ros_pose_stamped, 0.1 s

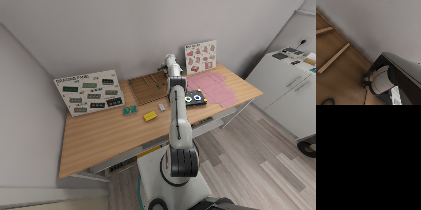R 886 -350 31, 2 -24 -97, 100 -5 4, 3, tips 21 48 176, 22 83 178, 9 62 97, -14 57 87, -30 56 78. Base. Camera 13 125 732, 57 -25 -78, -40 -92 0
pose: {position: {x: 0.8862, y: -0.3503, z: 0.0310}, orientation: {x: 0.721, y: 0.683, z: -0.074, w: 0.096}}
gripper: {position: 0.0026}
thumb: {thumb_x: 0.0212, thumb_y: 0.0483, thumb_z: 0.1764}
index: {index_x: 0.0225, index_y: 0.0827, index_z: 0.1783}
middle: {middle_x: 0.0093, middle_y: 0.0618, middle_z: 0.0974}
ring: {ring_x: -0.0137, ring_y: 0.0565, ring_z: 0.0868}
little: {little_x: -0.0296, little_y: 0.0563, little_z: 0.0779}
base: {forward: 0.0000, left: 0.0000, turn_left: 0.000}

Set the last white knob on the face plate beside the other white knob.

pose: {position: {x: 0.8863, y: -0.3503, z: 0.0311}, orientation: {x: 0.721, y: 0.683, z: -0.074, w: 0.096}}
gripper: {position: 0.0000}
thumb: {thumb_x: 0.0222, thumb_y: 0.0568, thumb_z: 0.1745}
index: {index_x: 0.0235, index_y: 0.0757, index_z: 0.1763}
middle: {middle_x: 0.0093, middle_y: 0.0618, middle_z: 0.0934}
ring: {ring_x: -0.0137, ring_y: 0.0575, ring_z: 0.0828}
little: {little_x: -0.0297, little_y: 0.0573, little_z: 0.0749}
base: {forward: 0.0001, left: 0.0001, turn_left: 0.000}
